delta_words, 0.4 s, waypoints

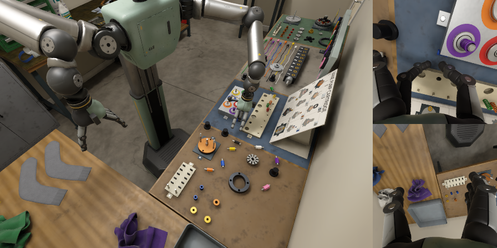R -322 522 384, 0 100 0, 69 0 73, 126, tips 0 -75 145, 23 74 147, 0 74 147, -23 74 147. L 263 861 713, -7 100 -6, 40 8 91, 14, tips 0 16 145, 23 -102 130, 0 -15 147, -23 -102 129. Base. Camera 1789, -5 78 62, 100 6 0

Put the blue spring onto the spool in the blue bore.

R right 0 tipaway 0 L left 4 down 2 away 17 tipaway 10 cw 12 tipleft 3 open 16t500507500i500499499m500492500r500500500 B500499500
